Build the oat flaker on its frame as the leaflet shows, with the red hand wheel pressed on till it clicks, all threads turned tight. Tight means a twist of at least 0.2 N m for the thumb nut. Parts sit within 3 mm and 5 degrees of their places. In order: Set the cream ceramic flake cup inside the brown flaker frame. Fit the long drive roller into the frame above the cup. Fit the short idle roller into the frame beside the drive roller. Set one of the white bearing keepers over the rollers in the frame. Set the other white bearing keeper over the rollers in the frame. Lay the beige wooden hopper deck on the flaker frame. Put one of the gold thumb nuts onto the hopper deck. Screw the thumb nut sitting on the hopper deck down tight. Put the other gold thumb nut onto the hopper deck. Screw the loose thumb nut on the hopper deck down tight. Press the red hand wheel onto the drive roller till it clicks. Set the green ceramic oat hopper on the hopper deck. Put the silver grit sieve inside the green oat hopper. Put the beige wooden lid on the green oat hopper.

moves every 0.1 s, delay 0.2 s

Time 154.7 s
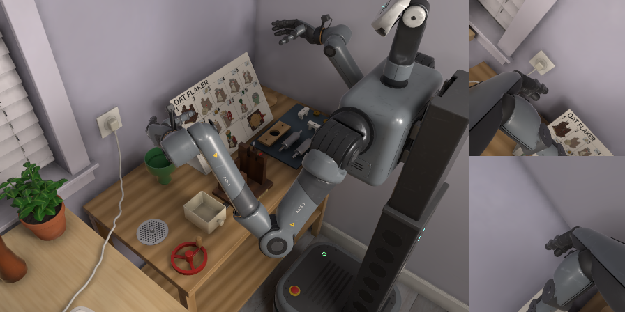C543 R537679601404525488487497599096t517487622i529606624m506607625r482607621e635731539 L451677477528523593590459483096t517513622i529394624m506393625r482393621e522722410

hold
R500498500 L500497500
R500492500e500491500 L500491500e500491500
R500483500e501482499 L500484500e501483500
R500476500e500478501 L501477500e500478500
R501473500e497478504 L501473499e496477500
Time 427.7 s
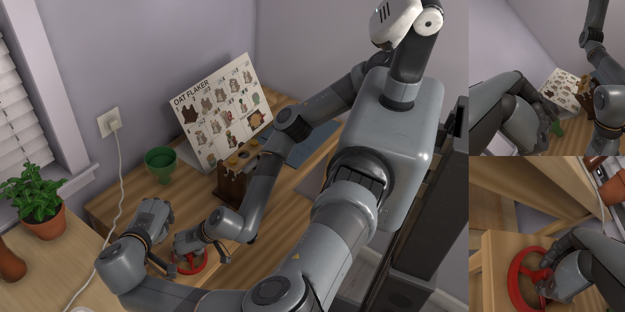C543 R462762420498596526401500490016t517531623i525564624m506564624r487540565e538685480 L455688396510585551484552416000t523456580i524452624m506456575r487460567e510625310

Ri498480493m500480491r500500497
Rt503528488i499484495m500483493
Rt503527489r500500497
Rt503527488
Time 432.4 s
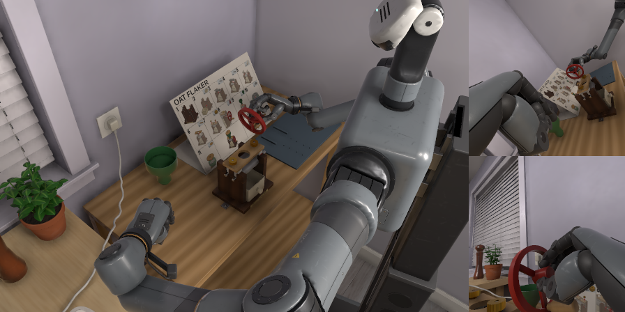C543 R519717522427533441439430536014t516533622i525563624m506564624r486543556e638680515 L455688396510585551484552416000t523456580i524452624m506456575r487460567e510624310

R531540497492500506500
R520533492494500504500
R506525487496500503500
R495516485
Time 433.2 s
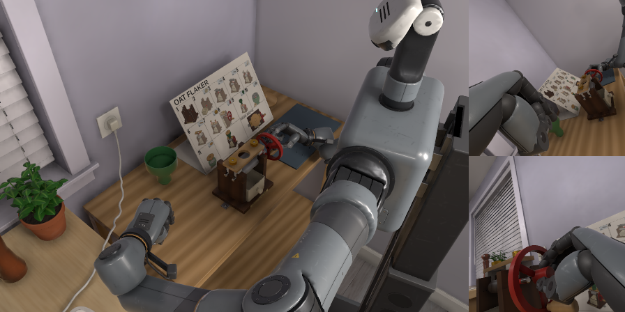C543 R530738515424518438446429545014t516533622i525563624m506564624r486543556e634690507 L455688396510585551484552416000t523456580i524452624m506456575r487460567e510624310

hold
R498500497499501500500
R497501494498501501500 L500500501
R496501493498501501500 L500500500
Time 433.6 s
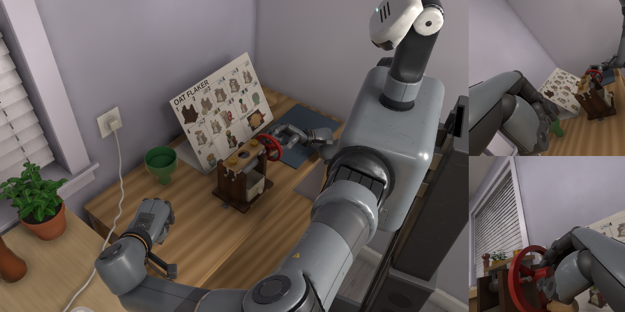C543 R529738515424518438446429546014t516533622i525563624m506564624r486543556e634690506 L455688396510585551484552416000t523456580i524452624m506456575r487460567e510624310

R496501494498501501500
R496500495
R497500496
R497500496
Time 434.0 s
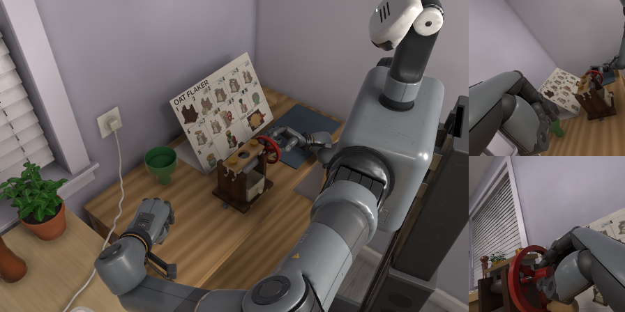C543 R528738512423515439448430548014t516533622i525563624m506564624r486543556e634692505 L455688396510585551484552416000t523456580i524452624m506456575r487460567e510624310

R497500496
R496499495
R496499495
R496500495
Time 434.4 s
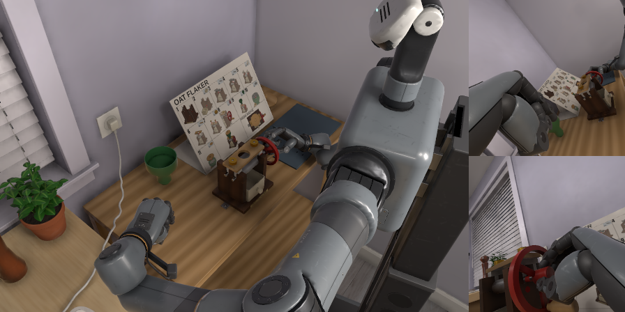C543 R526738511423515438448430548014t516533622i525563624m506564624r486543556e633692504 L455688396510585551484552416000t523456580i524452624m506456575r487460567e510624310

R496500495
hold
hold
hold
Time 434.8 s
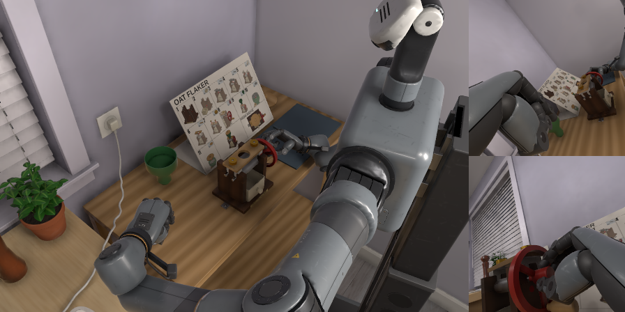C543 R525738509423515438448430548014t516533622i525563624m506564624r486543556e633693503 L455688396510585551484552416000t523456580i524452624m506456575r487460567e510624310

R498500497
R496500495t508539479i498478491m500477488
R495499493
R493499491
R491499489
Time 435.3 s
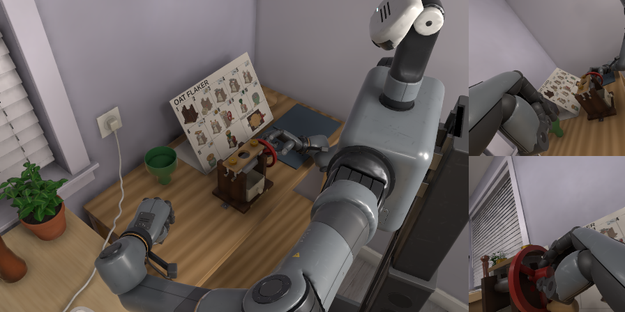C543 R524738508422515439448430549014t516533622i525563624m506564624r486543556e633693503 L456688397510585551483552416000t523456580i524452624m506456575r487460567e510624310

R490499487
R488499485t507540478i498479491m500479489 L498501496
R487500484
R487500484
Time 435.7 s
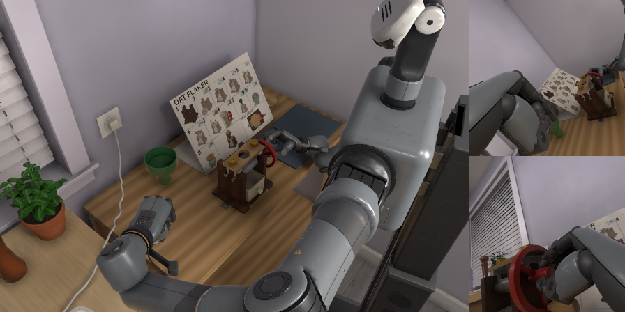C543 R524738508422515439448430549013t516533622i525563624m506564624r486543556e633694503 L456687397510585551483552416000t523456580i524452624m506456575r487460567e510624310

hold
hold
R490499488
R494499492
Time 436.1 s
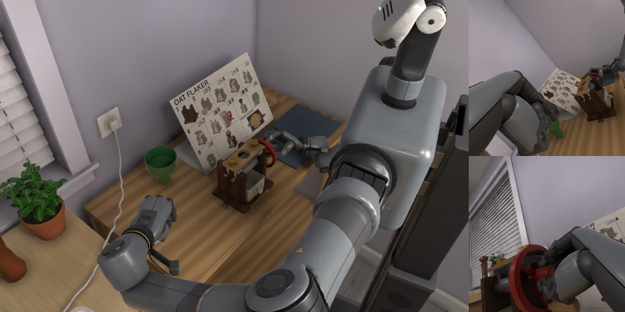C543 R524738508422515439448430549013t515534622i525563624m506564624r486543556e633694502 L456687397510585551483552416000t523456580i524452624m506456575r487460567e510624310

R497500496
R499500499
R501500501
R503500503 L499500500
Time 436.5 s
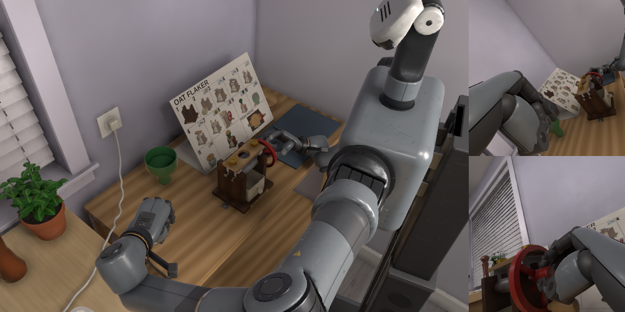C543 R524738508423515438448430549014t516533622i525563624m506564624r486543556e633693503 L456688396510585551484552416000t523456580i524452624m506456575r487460567e511624310

R504500505 L499500502
R505500506 L500500503
hold
R503500503500501500500
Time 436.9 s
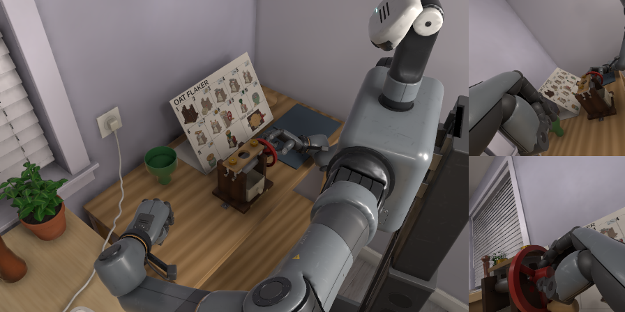C543 R525738509423515438447430548014t516533622i525563624m506564624r486543556e633693504 L455688396510585551484552416000t523456580i524452624m506456575r487460567e511625310

L501499501
hold
R503500503
R501500501
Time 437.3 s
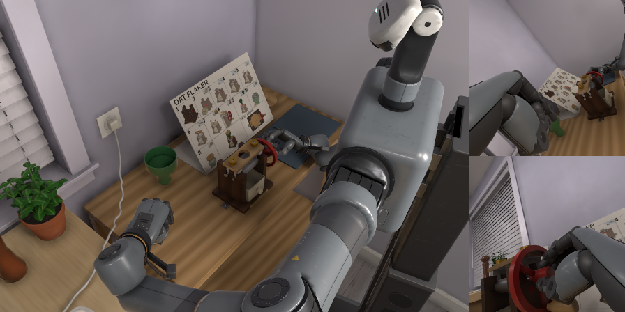C543 R525738509423515439448430548014t516533622i525563624m506564624r486543556e633693504 L455688396510585551484552416000t523456580i524452624m506456575r487460567e510625310

R500500499
R500500499 L501500499
R500500499
R499500499500499500500 L500500498
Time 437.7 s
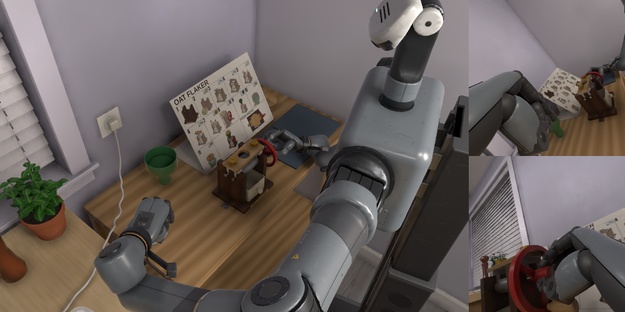C543 R525738509422515439448430549014t516533622i525563624m506564624r486543556e633693503 L455688397510585551483552416000t523456580i524452624m506456575r487460567e510625310

hold
hold
Rt505531485i499484494m500483492
Rt501511497i500494499m500494498
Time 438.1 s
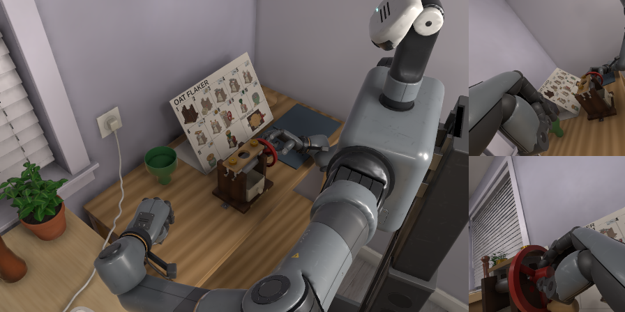C543 R525738509423515438448430548014t516533622i525563624m506564624r486543556e633693504 L455688396510585551483552416000t523456580i524452624m506456575r487460567e510624310

Rt500499500i500501500m500501500
Rt500499500i500501500m500501500
Rt500499500i500502500m500501500 L500500500
Rt500499500i500502500m500502500
Rt500493500i501506500m500505500r500499502
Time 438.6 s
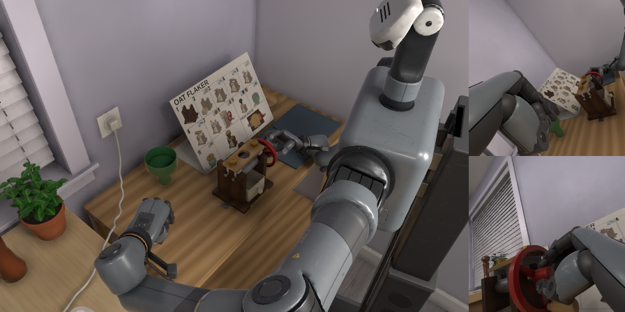C543 R525738509423515438448430548018t516531623i525565624m506566624r486543556e633693504 L455688396510585551484552416000t523456580i524452624m506456575r487460567e510624310

Rt501485500i501513500m500512500r500499505
Rt501488500i501511500m500509500r500499505
R501500501t501493501i500505500m500504500r500499505
Ri500499500r500499505 L500500501
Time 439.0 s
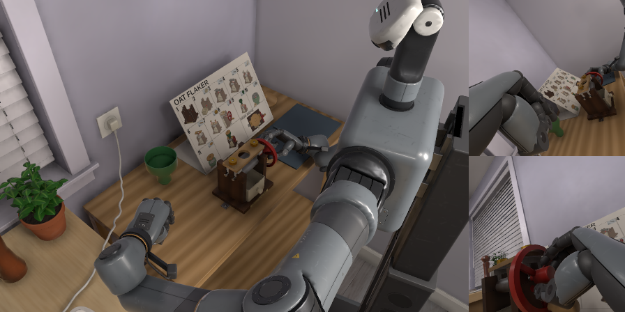C543 R524738509423515438448430548041t516519623i526576624m506577625r487542560e633693504 L455688396510585551484552416000t523456580i524452624m506456575r487460567e510624310

Rr500499505
hold
hold
Lt500500502i500498501m500500501
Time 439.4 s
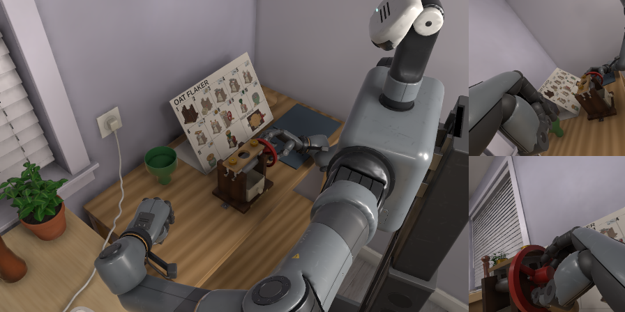C543 R525738509423515438448430548042t517517624i526576624m506576625r487540566e633693504 L455688396510585551484552416000t523456580i524452624m506456575r487460567e510625310

Lt499501515i501483504m500499511
Lt497518537i503463504m500489532
Lt494546540i504453500m500460545
Lt495552525i504459496m500441536
Lt497539506i503473495m500454516
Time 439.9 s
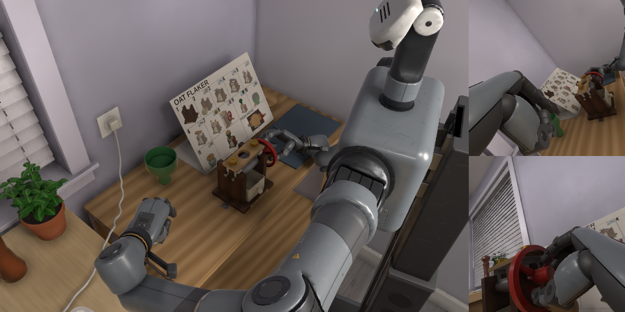C543 R525738509423515438448430548042t517517624i526576624m506576625r487540566e633693504 L455688396510585551484552416023t520472617i526421629m506444609r487460567e510625310

L500500499t499519497m500472502
Lt500507498
hold
hold
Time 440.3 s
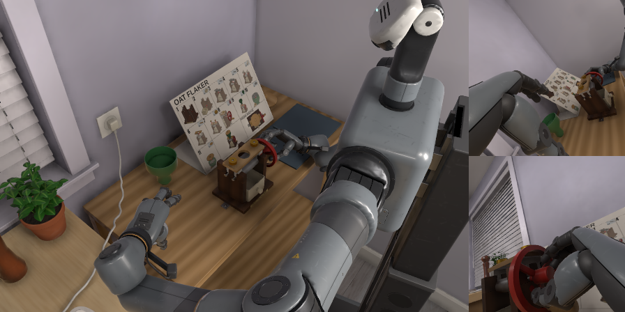C543 R525738509423515438448430548042t517517624i526576624m506576625r487540566e633693504 L455688396510585551484552416096t517512622i529394624m506394625r487460567e510624310

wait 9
R506499508 L499504510499499502500t500493502i499505501m500502500
R514499517 L498508521499498505500t500487502i499511501m500507500
R520497523501500500500 L497513533498497507500t500483501i499515501m500512500
R521492524504500499500 L495516541497496509500i499512500m500512500
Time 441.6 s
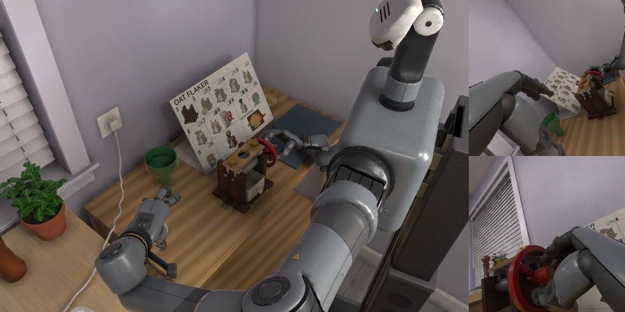C543 R526738511423515438448430548042t517517624i526576624m506576625r487540566e634692505 L455689399507586551483551416096t517509623i529398624m506394625r487460567e509628310

R519482520509499498500 L495518544497496510500t500490500i499512500m500512500
R515472513513497497500 L495519545497496510500t500489500i499512500m500512500
R512467508515497497500 L495519545497496510500t500485500i499512500m500512500
R511465505517497497500 L494519544497495511500t500487500i499512500m500512500
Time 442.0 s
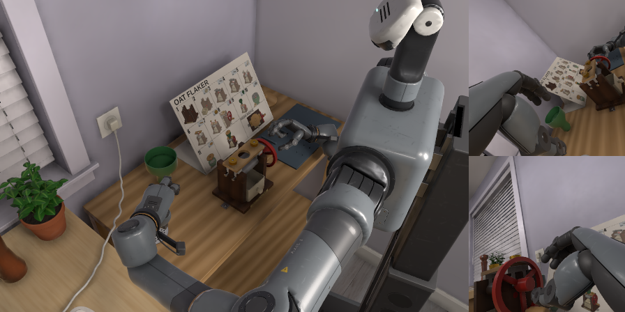C543 R535733520424523439445427541042t517517624i526576624m506576625r487540566e641682510 L452697416494588547482545413064t517493624i527415625m506410625r487460567e503641313

R511465505517497497500 L494520545497495511500t500490500i499510500m500512500
R510465505517496496500 L495520546497496511500t500498500i499505500m500512500
R510465505516496496500 L495520545497496510500t500498500i500503500m500505500
R510465505516497497500 L495520545497495510500t500501500
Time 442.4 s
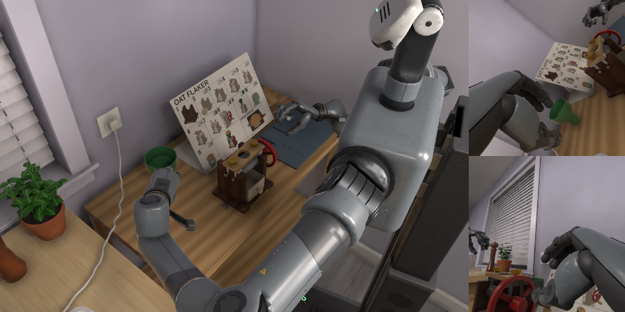C543 R540718523429542444440423519042t517517624i526576624m506576625r487540566e650666514 L449705436477588542481538410035t517478624i526429625m506425625r487460567e493651323

R511465505516497497500 L495520545497495511500t500492499i500505499m500503499r500500499
R511466505516497497500e513466495 L495520545497496511500t500498500i500501500m500502500r500501500
R510466504516496497500e514478488 L495520545497496510500t500492498i500503499m500505499r500500499
R510466505516496497500e514487484 L494520545497495510500t500502500i500498500m500500501r500500501
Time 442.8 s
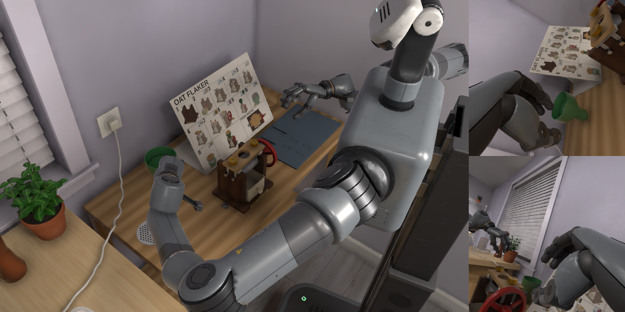C543 R545703526435560454434425496042t517517624i526576624m506576625r487540566e656649513 L446714456461585536482532407027t517475623i525433624m506430624r487460566e481652340

R510467505516497497500e513494482 L494520542496495510500m500499500
R510470504514497498500e511499483 L495518538496496509500
R508477503511498498500e507501488 L496514528497497507500
R505485502507499499500e504500493 L497510518498498505500
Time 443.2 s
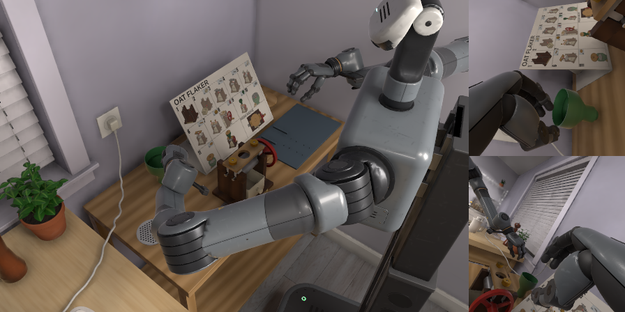C543 R549689529440573467431432475042t517517624i526576624m506576625r487540566e662645506 L444722475447580530483525405027t517475623i525431624m506431625r487460567e473646364

R502492501503499500500e501500498 L497505508
R500497499501499500500 L498501502
hold
hold
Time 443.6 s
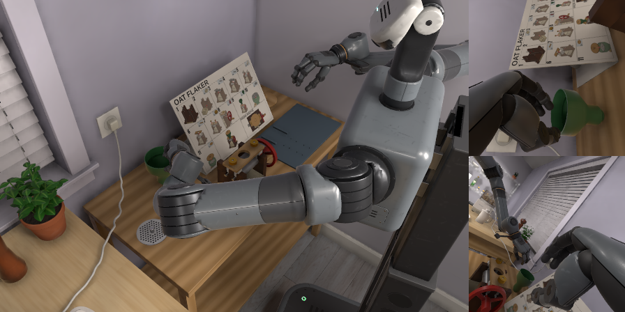C543 R551684530442577473431436467042t517517624i526576624m506576625r487540566e663645504 L442725482442577527484522404028t517476623i526431624m506431624r487460567e472646371

L493508503
L486517506
R500500501 L483522508
L482522509501500500500
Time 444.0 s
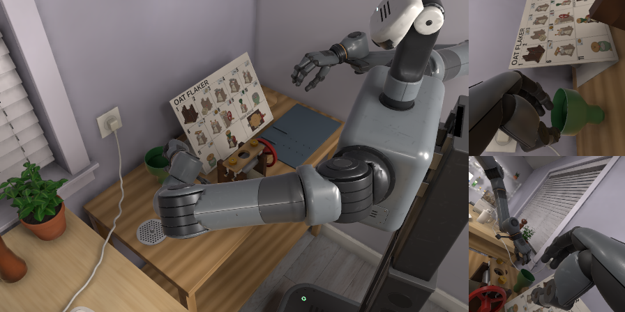C543 R552684529442577473431436467042t517517624i526576624m506576625r487540566e663645504 L440727483442577527484522404028t517476623i526431624m506431624r487460567e473651372

R500500500 L484521508
L486519505
L489513504
L492510502
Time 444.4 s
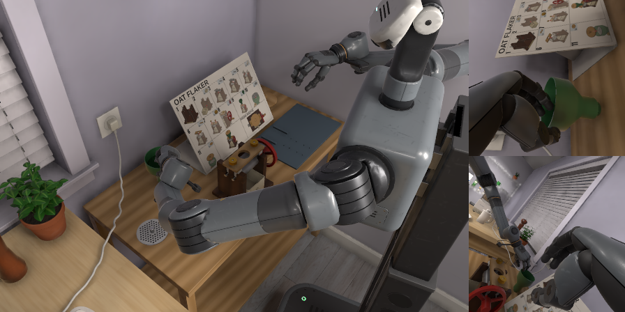C543 R551684530442577473431436467042t517517624i526576624m506576625r487540566e663645504 L433737487443577527484522404029t517476623i526431624m506431624r487460567e479668375

L496505501
L499502500
hold
Lt500498500i500502500m500503500
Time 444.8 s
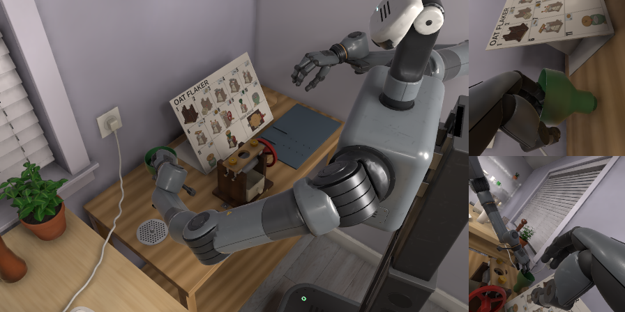C543 R551684530442577473431436467042t517517624i526576624m506576625r487540566e663645504 L430741487443577527484522404029t517476623i526431624m506431624r487460567e482675376

Lt500495500i500504500m500505500
hold
Lt500496500i500504500m500505500
Lt500497500i500504500m500505500
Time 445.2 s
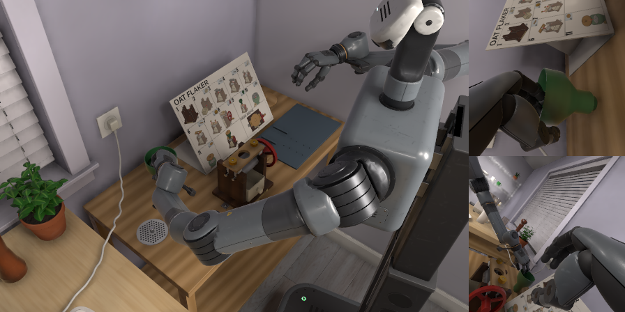C543 R551684530442577473431436467042t517517624i526576624m506576625r487540566e663645504 L430741487442577527484522404023t517473623i525434624m506434625r487460567e482675376

Lt500497500i500504500m500505500
Lt500497500i500504500m500505500
Lt500496500i500504500m500505500
Li500504500m500505500
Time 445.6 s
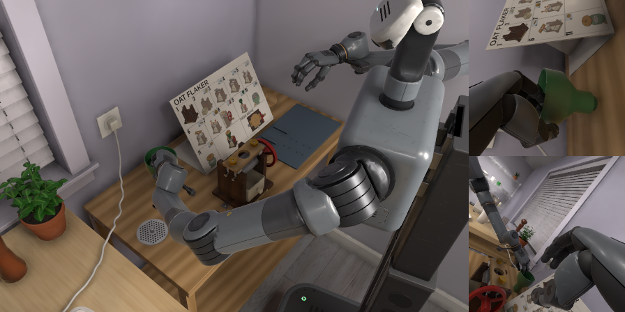C543 R551684530442577473431436467042t517517624i526576624m506576625r487540566e663645504 L430741487442577527484522404013t517469623i525438624m506440625r487460567e482675376

Lt500496500i500504500m500501500
Lt500496500i500504500m500499500
Lt500496500i500504500
Li500505500
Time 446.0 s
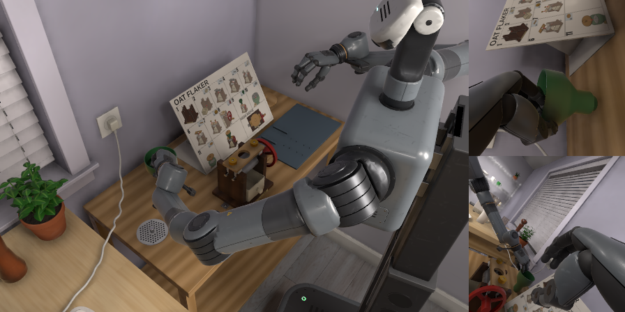C543 R551684530442577473431436467042t517517624i526576624m506576625r487540566e663645504 L430741487442577527484522404005t517465623i524443624m506443625r487460567e482675376

Lt500495498i500502499m500504498r500500499
Lt502483493i499507496m500511495r500500497
Lt503472487i499513493m500515492
Lt504471485i499515493m500516491r500500497
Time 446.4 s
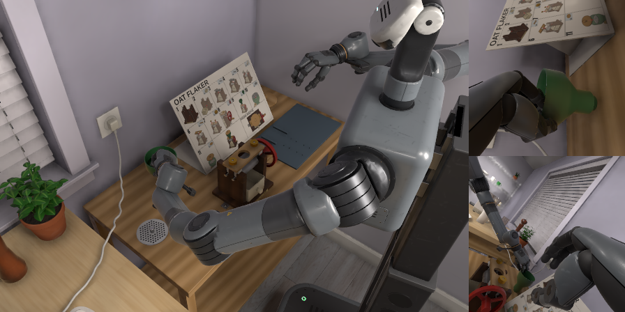C543 R551684530442577473431436467042t517517624i526576624m506576625r487540566e663645504 L430741487442577527484522404001t517462623i524446624m506443625r487460567e482675376

Lm500515492r500500497
Lt505472486r500500497
Lr500500497
Lr500500497
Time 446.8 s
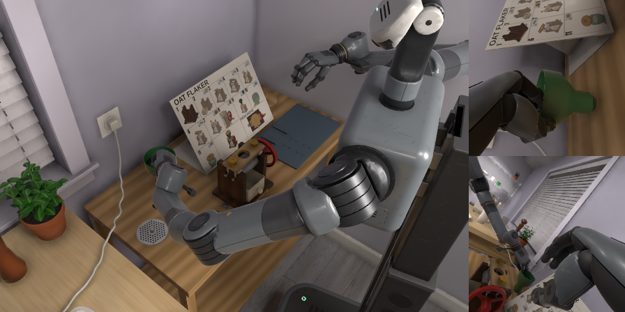C543 R551684530442577473431436467042t517517624i526576624m506576625r487540566e663645504 L430741487442577527484522404000t517460622i524446624m506444624r487460563e482675376

hold
Lr500499497
L500499500
hold
Lr500499499
L501499500
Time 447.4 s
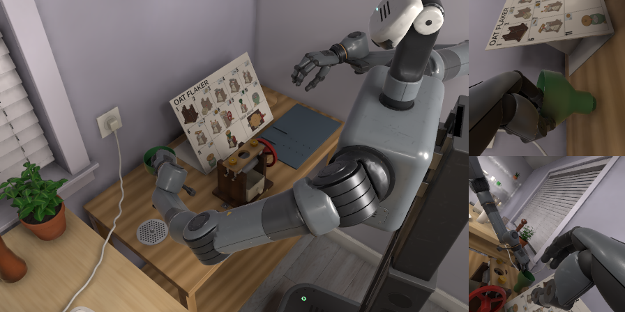C543 R551684530442577473431436467042t517517624i526576624m506576625r487540566e663645504 L430741487442577527484522404000t517460622i524446624m506444624r487459557e482675376

hold
hold
L500488500
L501477500
L501470499500502500500
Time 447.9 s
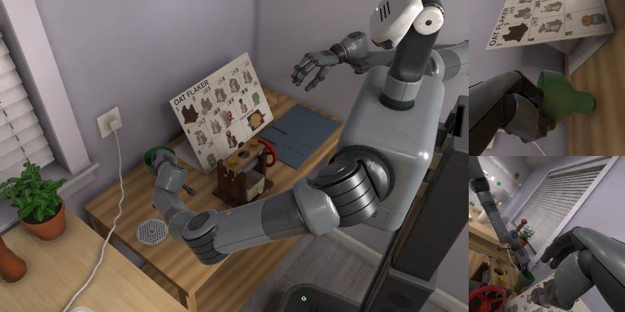C543 R551684530442577473431436467042t517517624i526576624m506576625r487540566e663645504 L431741487443577527484522404000t517460622i524446624m506444624r487458557e481672376

L504467499500504500500
L507459499500508500500
L510453498500511500500
L511450498501513500500
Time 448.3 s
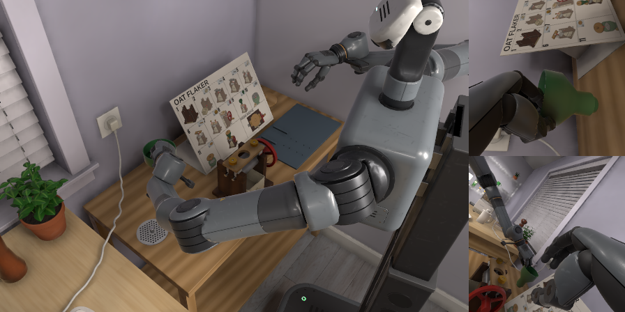C543 R551684530442577473431436467042t517517624i526576624m506576625r487540566e663645504 L431727488443577529480522404000t516460622i524447624m506444624r487458557e474657373

L512449499501514499500
L513449499500514499500e499489485
L515450499500515500500e499490488
R500500500 L520455498500516500500e500491489
